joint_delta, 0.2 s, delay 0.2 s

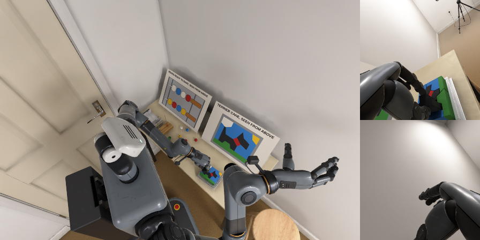R joints 33 24 -10 137 -14 -83 105, 560 -206 673, 89 44 -13, 46 -86 23, 96, tips 17 -13 122, 29 106 123, 6 107 125, -18 107 121. L joints 6 63 -65 118 -19 -18 57, 388 96 91, 20 -16 -97, -64 73 -26, 10, tips 17 -26 124, 25 -62 125, 6 -45 64, -14 -43 56. Torso joints 761. Base. Camera 157 -317 1249, 17 56 -81, 91 -40 -9

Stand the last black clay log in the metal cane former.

R501500501499501500500500 L617518395518591431494490t503487497i499513496m500500500r500500500 B500500500
